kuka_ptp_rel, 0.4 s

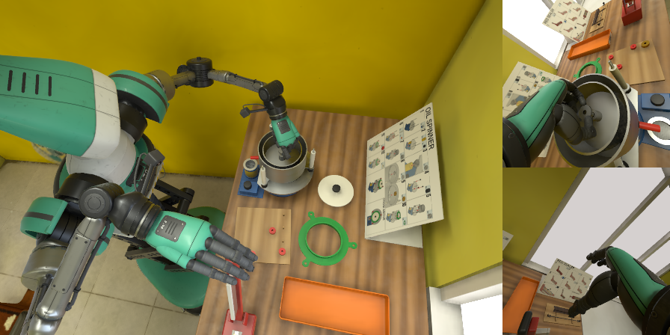R joints 133 63 -80 123 -113 93 -116, 452 -219 571, 49 -9 -87, 85 -15 50, 96, tips 15 -12 123, 21 106 124, 4 106 125, -13 107 122, -28 104 102. L joints 34 60 -23 109 83 -73 -25, 476 247 193, 0 0 -100, -60 80 0, 13, tips 17 -27 107, 17 -65 108, 6 -45 62, -10 -43 56, -22 -42 51. Torso joints 289. Base. Camera 574 -343 1129, -18 47 -86, 97 22 -8

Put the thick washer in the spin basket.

L: PTP_REL {A1 -0.75, A2 -0.12, A3 -0.22, A4 -0.09, A5 -0.43, A6 0.78, A7 -0.30}
L: GRIP(0.0)
